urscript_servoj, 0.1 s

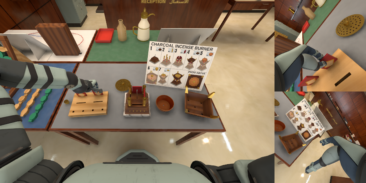R joints 165 1 -89 105 -77 -36 -20, 305 -472 418, 0 0 -100, 100 0 0, 81, tips 13 -11 103, 20 89 104, 5 90 105, -9 34 55. L joints 126 33 19 111 23 22 -21, 529 267 80, 1 0 -100, -100 -9 -1, 1, tips 13 -32 104, 19 -45 105, 7 -45 105, -8 -34 50. Torso joints 694. Base. Head 0 55. Camera 125 0 656, 57 0 -82, 0 -100 0
servoj([2.8881, 0.0232, -1.5603, 1.8327, -1.3426, -0.6370, -0.3556]) # right
rq_move(0) # right
set_thumb([0.013, -0.011, 0.103]) # right
set_index([0.020, 0.089, 0.104]) # right
set_middle([0.005, 0.090, 0.105]) # right
set_ring([-0.009, 0.034, 0.055]) # right
servoj([2.2047, 0.5813, 0.3348, 1.9386, 0.4032, 0.3895, -0.3674]) # left
rq_move(253) # left
set_thumb([0.013, -0.032, 0.104]) # left
set_index([0.019, -0.045, 0.105]) # left
set_middle([0.007, -0.045, 0.105]) # left
set_ring([-0.008, -0.034, 0.050]) # left
set_torso([0.694])
set_base([0.000, 0.000, 0.0000])
set_head([0.0020, 0.9658])

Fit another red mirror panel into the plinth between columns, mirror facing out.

servoj([2.8889, 0.0234, -1.5613, 1.8332, -1.3429, -0.6375, -0.3566]) # right
set_thumb([0.013, -0.010, 0.103]) # right
servoj([2.2687, 0.5855, 0.3330, 1.9659, 0.4342, 0.3568, -0.3538]) # left
rq_move(255) # left
set_thumb([0.015, -0.052, 0.095]) # left
set_index([0.017, -0.034, 0.101]) # left
set_middle([0.005, -0.035, 0.100]) # left
set_ring([-0.008, -0.034, 0.049]) # left
set_base([0.000, 0.000, 0.0001])
set_head([-0.0002, 0.9654])
